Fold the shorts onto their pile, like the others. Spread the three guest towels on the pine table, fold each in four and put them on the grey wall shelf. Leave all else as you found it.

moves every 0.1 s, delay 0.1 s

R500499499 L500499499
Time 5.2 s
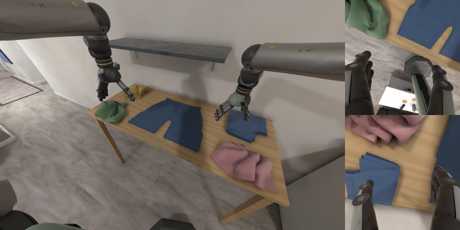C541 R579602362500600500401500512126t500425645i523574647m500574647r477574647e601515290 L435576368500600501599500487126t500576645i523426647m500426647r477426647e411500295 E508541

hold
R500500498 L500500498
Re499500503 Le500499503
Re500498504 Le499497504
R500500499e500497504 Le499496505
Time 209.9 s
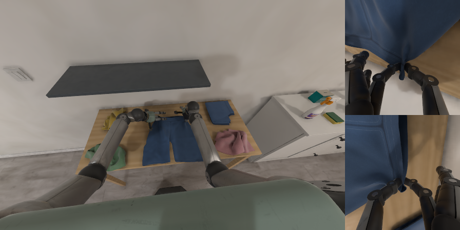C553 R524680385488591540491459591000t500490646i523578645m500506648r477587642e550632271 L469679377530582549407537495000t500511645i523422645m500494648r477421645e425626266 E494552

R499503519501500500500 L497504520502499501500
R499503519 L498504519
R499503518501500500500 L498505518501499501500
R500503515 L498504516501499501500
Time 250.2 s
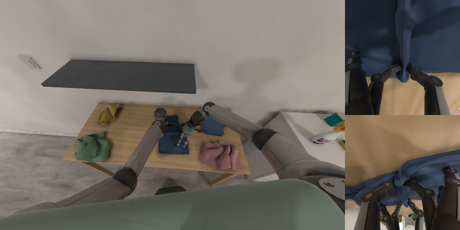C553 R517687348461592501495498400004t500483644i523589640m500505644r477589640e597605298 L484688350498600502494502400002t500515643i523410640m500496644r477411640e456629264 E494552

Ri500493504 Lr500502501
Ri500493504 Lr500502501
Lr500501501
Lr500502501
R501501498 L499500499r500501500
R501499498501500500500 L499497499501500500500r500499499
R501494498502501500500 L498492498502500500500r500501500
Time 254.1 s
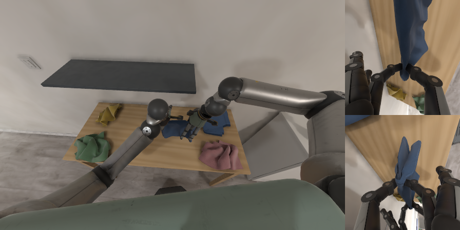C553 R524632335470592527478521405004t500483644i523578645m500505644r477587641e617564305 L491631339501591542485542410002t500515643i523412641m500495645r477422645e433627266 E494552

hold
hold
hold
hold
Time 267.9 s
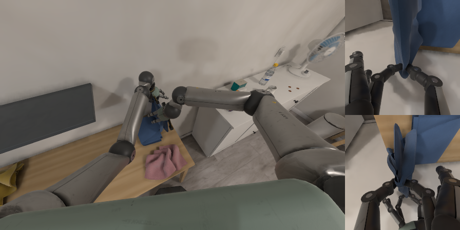C553 R486644359473581552411500455004t500482644i523578645m500504643r477587641e580576321 L470644389503595530410516459001t500514643i523412641m500495645r477422645e453613286 E494552

R489508492 L488508493501501498500
R488507492 L487507492
R488507491 L487507492501500499500
R488507491 L488507493501500498500
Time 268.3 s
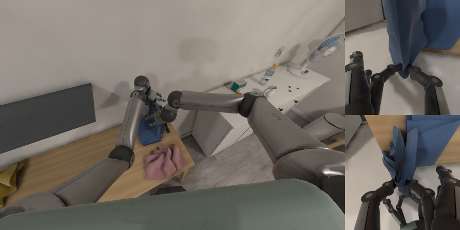C553 R481648356474581552411500455004t500482644i523578645m500504643r477587641e576579321 L466648386505595531410518460001t500514643i523412641m500495645r477422645e452617282 E494552

R489508492 L488507493501501498500
R489508492 L488507493
R489508492 L488508494500500499500
R489508492 L489508494501500498500
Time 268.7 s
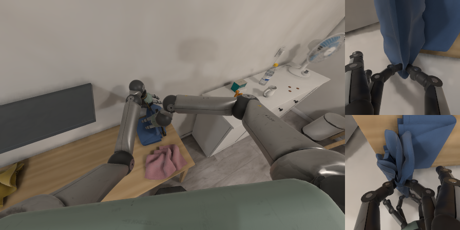C553 R476652354474581552411500455004t500482644i523578645m500504643r477587641e571582320 L461651384508594532410521461001t500514643i523412641m500495645r477422645e452621278 E494552

R490508493 L489508494
R490508493e490502500 L489508494500501499500
R490508493 L489508494500501498500
R490508492 L489508494
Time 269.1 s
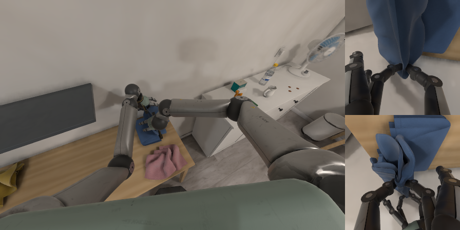C553 R472656351474581552411500455004t500482644i523578645m500504643r477587641e567584320 L456656381511594532411523461001t500514643i523412641m500495645r477422645e452623275 E494552

R490508492 L489507494501500498500
R491508493 L490507494
R492506494 L492506495
R495505495 L494504497500500499500
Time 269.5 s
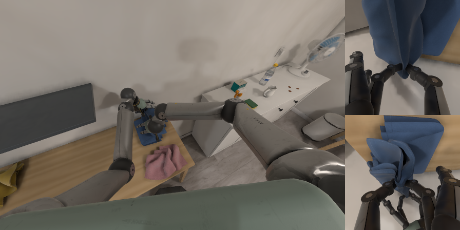C553 R467659349474581552411500455004t500482644i523578645m500504643r477587641e562586319 L452659379513593533411526462001t500514643i523412641m500495645r477422645e453625272 E494552

R497503496 L496502498
R499501497 L499501498
hold
hold
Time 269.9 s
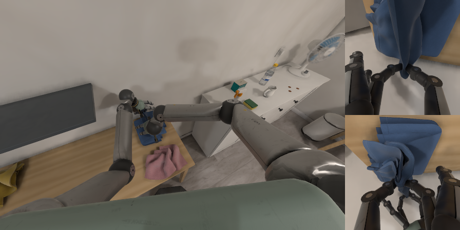C553 R466661348474581552411500455004t500482644i523578645m500504643r477587641e561587319 L450661378514593533412527462001t500514643i523412641m500495645r477422645e453625271 E494552

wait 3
R499500497 L499500499
R498502497 L497501498501501500500
R496504496 L495504497501501499500
R494506495 L493505496501500498500
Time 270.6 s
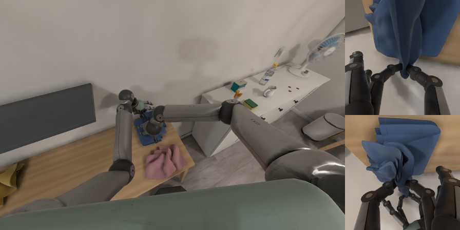C553 R465661348473581552411500455004t500482644i523578645m500504643r477587641e560587319 L449661378514593533411527462001t500514643i523412641m500495645r477422645e453625271 E494552

R493507494 L492507495
R492508493499500500500 L491508495501501499500
R492509493 L491508495501501498500
R492510493 L491509495
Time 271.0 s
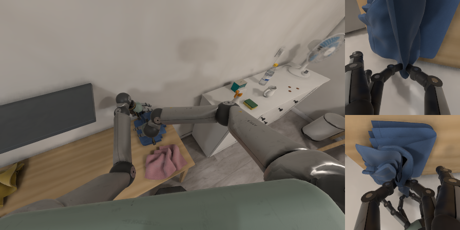C553 R462664346474581552411500455004t500482644i523578645m500504643r477587641e557589318 L446665376516593534412529463001t500514643i523412641m500495645r477422645e454626269 E494552

R492509494 L492509495501500499500
R492509494500500499500 L491509495502500498500
R492509493 L491508495502501498500
R492509493 L492508495501501499500
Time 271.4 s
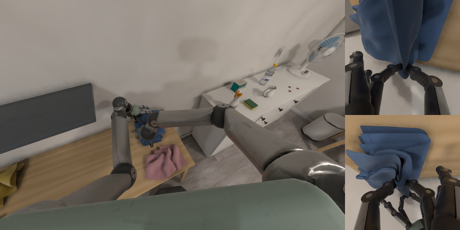C553 R458669345474582552411500455004t500482644i523578645m500504643r477587641e552591316 L442669374519591536413533464001t500514643i523412641m500495645r477422645e456627267 E494552

R493510494 L492509496501501499500
R493509494 L492509496
R494509495 L493508496501500499500e495500502
R494508494 L494507496501500499500e494500502
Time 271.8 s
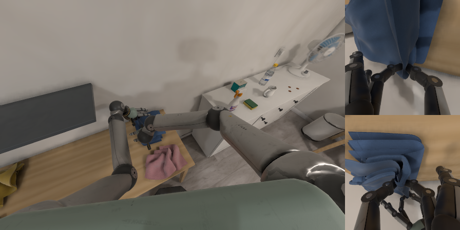C553 R455673343474582552411501455004t500482644i523578645m500504643r477587641e548593315 L439673373521591536413535465001t500514643i523412641m500495645r477422645e456627267 E494552

R496505495 L495505497501500499500e496500503
R498503496 L496503498500500499500
R500502497499500500500 L499501499
hold
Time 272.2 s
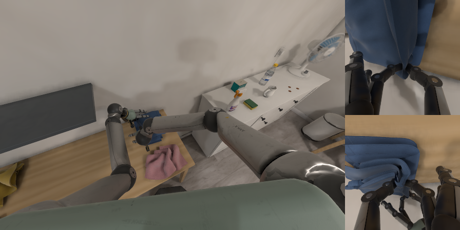C553 R452675342474582552411501455004t500482644i523578645m500504643r477587641e546594314 L437676371523590537413536466001t500514643i523412641m500495645r477422645e455628266 E494552

hold
L500499499
R500500497
R499500496 L498499498
R497500495 L496500497
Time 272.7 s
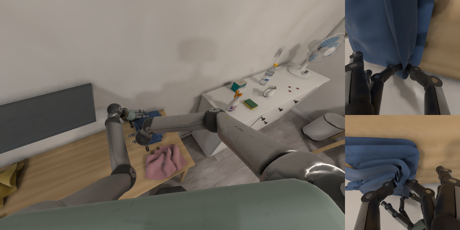C553 R452676342474582551411500455004t500482644i523578645m500504643r477587641e546594314 L436676371523590537414537466001t500514643i523412641m500495645r477422645e455628266 E494552

R496500494 L496500496
R496500494 L496499496
R496500495 L496499496
R496499495 L496499497
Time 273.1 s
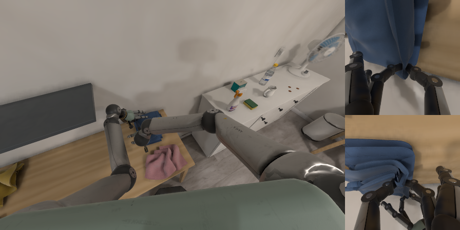C553 R450676340474582551411501455004t500482644i523578645m500504643r477587641e544595313 L434676370523590537414537466001t500514643i523412641m500495645r477422645e455628266 E494552

R498499496 L497499498
hold
hold
hold
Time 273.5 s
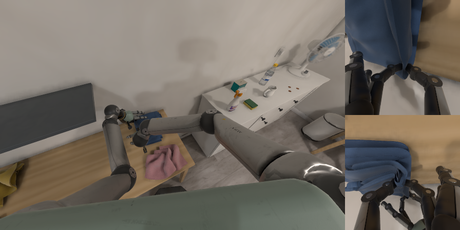C553 R449676339475582551411501455004t500482644i523578645m500504643r477587641e543595312 L433676369523590537414537466001t500514643i523412641m500495645r477422645e455628266 E494552

R503496498e501496503 L502495500
R504492499 L504492501500500501500
R506488501 L507488503500500502500
R508485501 L508485503499499502500
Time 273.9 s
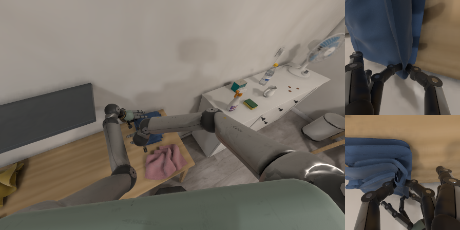C553 R450674340474582551411500455004t500482644i523578645m500504643r477587641e543594313 L434674369523590537413536466001t500514643i523412641m500495645r477422645e456628266 E494552

R511482503 L510481504499499502500
R512481504 L512479505499500502500
R512480504 L513479505499500502500
R513480504 L513479506499499503500
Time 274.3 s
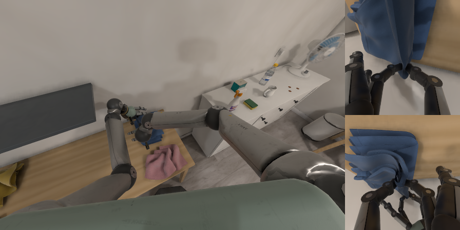C553 R454667342474582551411500455004t500482644i523578645m500504643r477587641e548592315 L438667372520591535412533464001t500514643i523412641m500495645r477422645e455627267 E494552

R513480505501500501500 L513480506
R514481505 L514480506499499502500
R515481505 L515480506499500502500
R515482505 L515481506499500502500
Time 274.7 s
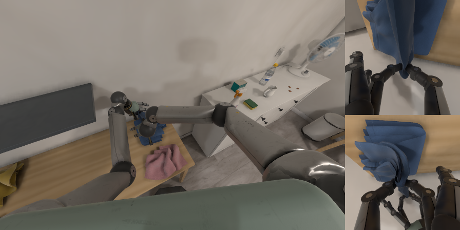C553 R459659344473581552411500454004t500482644i523578645m500504643r477587641e554590317 L444659374516593534412529463001t500514643i523412641m500495645r477422645e455626269 E494552

R515482506e511490505 L516481507500499502500
R515483506501501500500 L516482507499499502500
R515483506 L515482507499500502500
R515483506 L516482507499500502500
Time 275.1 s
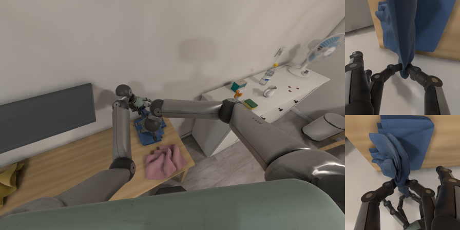C553 R466651348473581552411500455004t500482644i523578645m500504643r477587641e559586319 L450651378513594533411526461001t500514643i523412641m500495645r477422645e454624273 E494552

R516483506 L516483507499499503500
R516483506 L517483507
R517483506 L517482507500500502500
R517482506 L517481507500500502500
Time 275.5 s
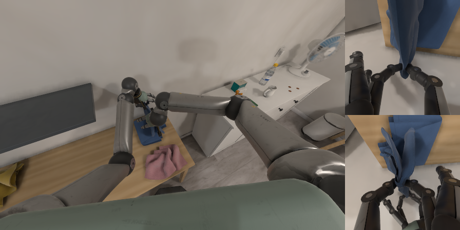C553 R472644351473581552411500455004t500482644i523578645m500504643r477587641e565583320 L457644381510594532411522460001t500514643i523412641m500495645r477422645e453621277 E494552

R517482506e515482505 L517482507499499503500
R517483507e516477506 L517483507
R517484507e517481504 L517484508500499502500
R517487507500500500500e516490500 L518487508500499502500
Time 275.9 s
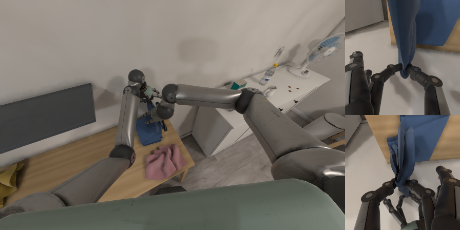C553 R480637355473581552411500455004t500482644i523578645m500504643r477587641e572576322 L464637385506595531411519459001t500514643i523412641m500495645r477422645e453616283 E494552

R518491507e518494498 L519490508500500502500
R519494507 L519494508500500502500
R519497507 L519497508499500502500
R519498508 L519498509
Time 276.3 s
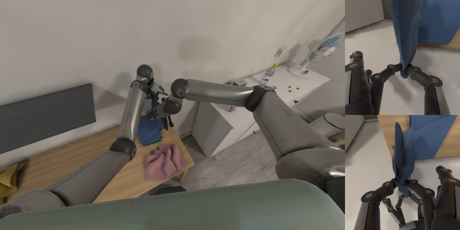C553 R488634359473581552411500454004t500482644i523578645m500504643r477587641e580573322 L472635389502595530410515458001t500514643i523412641m500495645r477422645e454611288 E494552

R520499508 L520498509500500501500
R521499508 L520499509500499502500
R519499507 L519498508
R516499506 L516498507
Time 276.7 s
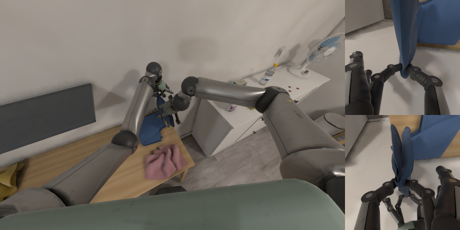C553 R496634363473581552411500455004t500482644i523578645m500504643r477587641e589572319 L481634393500596529410512458001t500514643i523412641m500495645r477422645e457605292 E494552

R512499504 L512499505500500500500
R508499502 L507499503
R504499500 L502499501
hold
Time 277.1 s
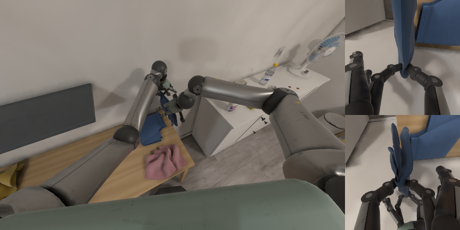C553 R501634366473581552411500455004t500482644i523578645m500504643r477587641e594572317 L486634396499596528410512457001t500514643i523412641m500495645r477422645e459601295 E494552

hold
hold
hold
R499499498 L499499499
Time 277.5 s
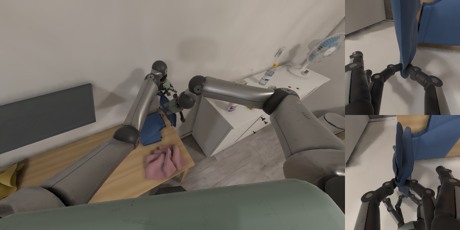C553 R501634366473581552411500454004t500482644i523578645m500504643r477587641e595572317 L486634396500596529410512457001t500514643i523412641m500495645r477422645e459601295 E494552

hold
hold
hold
hold
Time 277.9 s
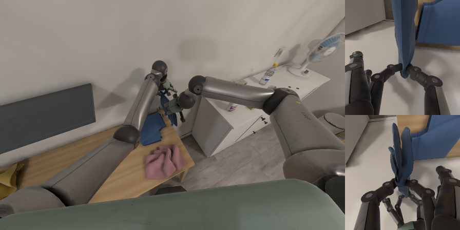C553 R501634366473581552411500454004t500482644i523578645m500504643r477587641e594572317 L486634396500596529410512457001t500514643i523412641m500495645r477422645e459601295 E494552

hold
hold
hold
hold
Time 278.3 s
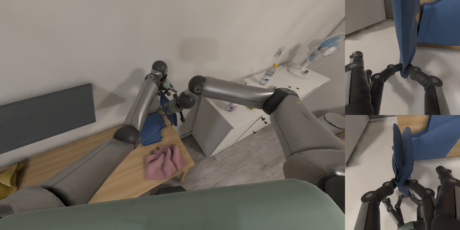C553 R501634366473581552411500454004t500482644i523578645m500504643r477587641e595572317 L486634396500596529410512457001t500514643i523412641m500495645r477422645e459601295 E494552

hold
hold
hold
hold
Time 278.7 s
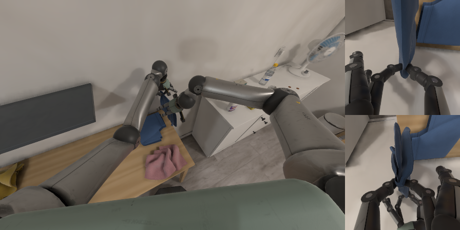C553 R501634366473581552411500454004t500482644i523578645m500504643r477587641e595572317 L486634396500596529410512457001t500514643i523412641m500495645r477422645e459601295 E494552

hold
hold
hold
hold
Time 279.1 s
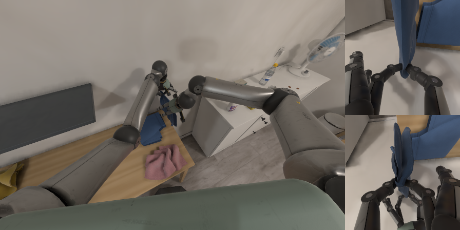C553 R501634366473581552411500454004t500482644i523578645m500504643r477587641e595572317 L486634396500596529410512457001t500514643i523412641m500495645r477422645e459601295 E494552

hold
R499502498 L498502499
R499505498 L498505499
R499509498 L498509498
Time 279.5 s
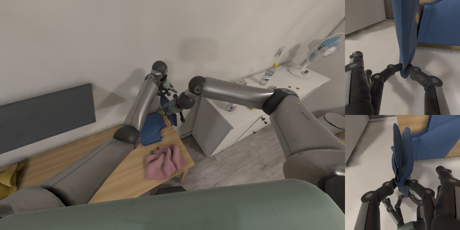C553 R501635366473581552411500454004t500482644i523578645m500504643r477587641e595572317 L486635396500596529410512457001t500514643i523412641m500495645r477422645e459601295 E494552

R499512498 L498512498
R498514497 L497514498
R498514497 L497514498
R497513497 L496513498
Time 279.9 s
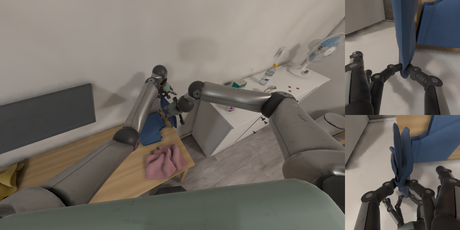C553 R501641366473581552411500455004t500482644i523578645m500504643r477587641e595575316 L486641396499596529410512457001t500514643i523412641m500495645r477422645e459602294 E494552

R495512496 L494512497
R492511494 L491511495501501499500
R488510492 L488510493
R486509491e487504504 L485509492501501499500
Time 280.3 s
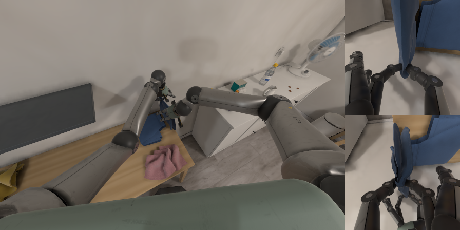C553 R498646364473581552411500454004t500482644i523578645m500504643r477587641e593578316 L483646394500596529410513458001t500514643i523412641m500495645r477422645e457605292 E494552

R484509490 L483508492
R485508491 L483507491501500498500
R485507491 L484506492
R486506491 L485506492501501499500
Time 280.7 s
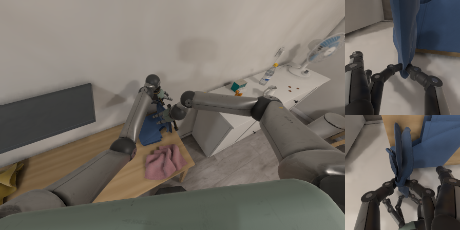C553 R493650361473581552411500455004t500482644i523578645m500504643r477587641e588580317 L477650391503595530410516458001t500514643i523412641m500495645r477422645e454611288 E494552

R485506491 L485506492501501499500
R485506491 L484506492501500498500
R485506490 L484505492501500498500
R486505490 L485505491501501499500
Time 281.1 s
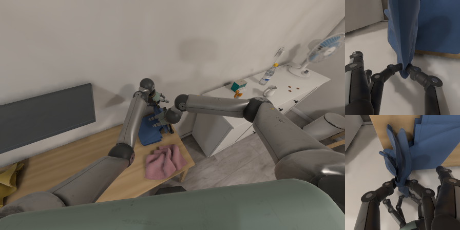C553 R487652359473581552411500455004t500482644i523578645m500504643r477587641e582583318 L471653389505595531410518459001t500514643i523412641m500495645r477422645e452616283 E494552

R486505491 L485505492501501499500
R485506491 L484505492500501498500
R485506491 L485505492
R486506491 L485506492500500499500
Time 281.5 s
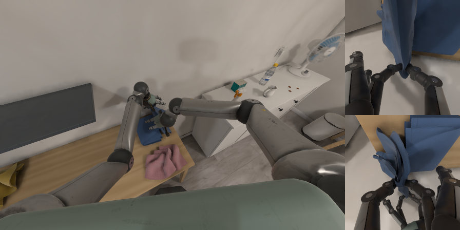C553 R480656355473581552411500454004t500482644i523578645m500504643r477587641e577586318 L465655385508594532411521461001t500514643i523412641m500495645r477422645e451619279 E494552

R486506491 L484506492501500498500
R486506491 L485506492
R487506491 L486506492501501499500
R486506491 L486506493500501498500
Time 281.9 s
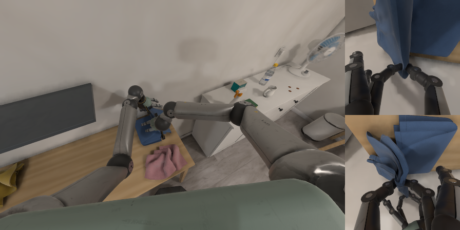C553 R474659352473581552411500455004t500482644i523578645m500504643r477587641e571588318 L459658382510594533411523461001t500514643i523412641m500495645r477422645e451622275 E494552

R486507491e485502500 L486507493
R487507492 L486507493501500499500
R487507492 L486507492501500498500
R487508491 L486507492501501498500
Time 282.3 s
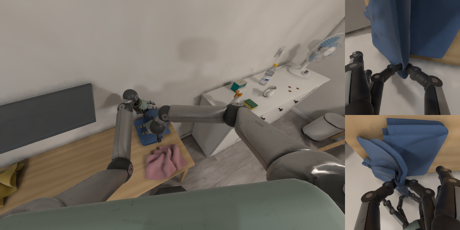C553 R468662349473581552411500455004t500482644i523578645m500504643r477587641e565590317 L453662379513594533411526462001t500514643i523412641m500495645r477422645e451624272 E494552

R487508491500500500500 L487507493501501498500
R488509492499500499500 L487508493
R488509492 L487509493501500498500
R488509492 L487509493502501498500
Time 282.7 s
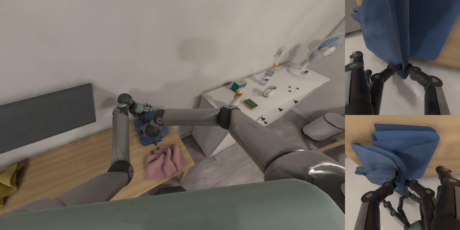C553 R464666347474581552411500454004t500482644i523578645m500504643r477587641e559592316 L448666377516593534412528463001t500514643i523412641m500495645r477422645e452626270 E494552

R487509491 L488508493502501498500
R488509492 L488508493
R488509492 L488509493501501498500
R489509492 L487510494501501498500
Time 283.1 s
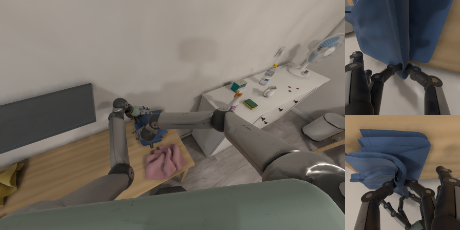C553 R458670344474582551411501454004t500482644i523578645m500504643r477587641e554595315 L443670374519592535412532464001t500514643i523412641m500495645r477422645e453627267 E494552

R489509492 L488509494501500498500
R490509493 L489508494501500499500
R491508493 L491507495501501499500
R494506494 L494505496501501499500
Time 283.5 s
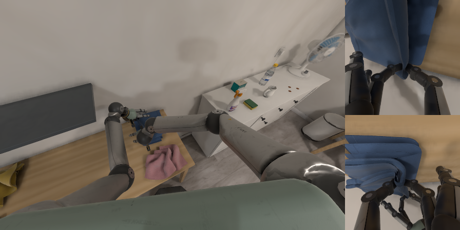C553 R453675342474582552411501454004t500482644i523578645m500504643r477587641e549596313 L437675371522590536413535465001t500514643i523412641m500495645r477422645e453628266 E494552

R496503495 L496503497501500499500
hold
R500500498
hold
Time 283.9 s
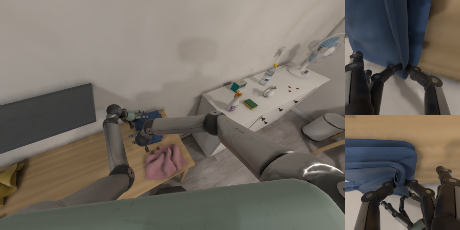C553 R451676341474582552411501454004t500482644i523578645m500504643r477587641e547597312 L436676370523590537414537466001t500514643i523412641m500495645r477422645e453628266 E494552

hold
R499499497499500500500m500471481r500501499 L499499499t500479490
R498498496t500515494i500507497m500483490r500504497 L497498498t500488495i500497498m500519488r500494497
R497498496t500497499i500517491m500508500r500508494 L497498498t500506500i500490492m500493499r500484491
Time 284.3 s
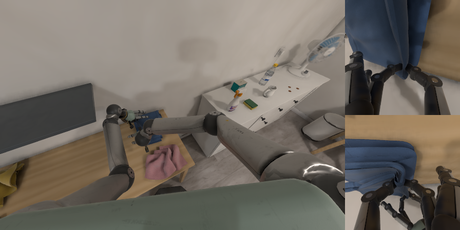C553 R451676340474582551411500454004t500482644i523578645m500504643r477587641e546597312 L435676370523590537414537466001t500514643i523412641m500495645r477422645e453628266 E494552

R497498496t500485501i500519489m500526503r500510493 L497497498t500519502i500489492m500474502r500483490
R497498496t500482501i500517487m500529503r500511492 L497497498t500522502m500471502r500487491
R497497497t500483501m500525502r500509492 L498498497t500520502i500492493m500474502r500488491
R497498498t500491501i500506494m500511501 L498498497t500509500m500489500
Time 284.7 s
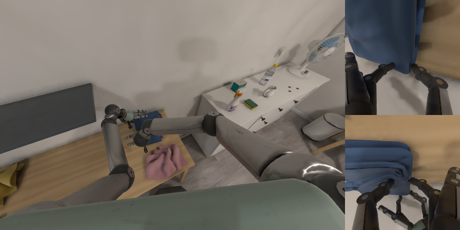C553 R449676339474582551411500454039t500470645i523597634m500528646r477599633e545597312 L434676370523590537414537466039t500529645i523401633m500472647r477405635e453628266 E494552

R497498498t500497500i500507494m500503500 L498498497t500503500m500498500
R497498497m500499500r500502498 L498498497i500496496
R498498497i500504496r500502498 L497497497i500496496r500499499
R498498497 L497497497
